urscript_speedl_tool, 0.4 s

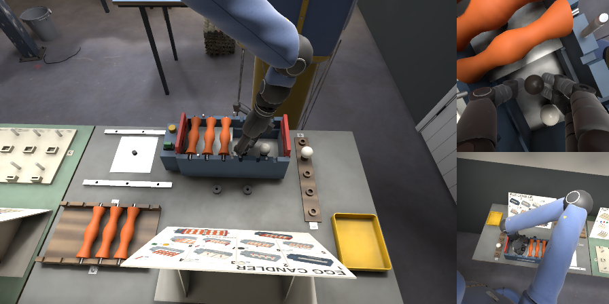R 39 687 484, -27 96 1, 52 14 84, 30, tips 0 -26 176, 15 26 178, -15 26 178. Base. Camera 1570, -2 83 56, 100 2 0

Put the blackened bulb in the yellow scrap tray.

speedl(in_tool([0.012, -0.006, -0.050, -0.01, 0.00, -0.13]), a=5)
rq_move(230)
set_thumb([0.000, 0.000, 0.000])
set_index([0.000, 0.000, 0.000])
set_middle([0.000, 0.000, 0.000])
set_base([0.000, 0.000, 0.000])
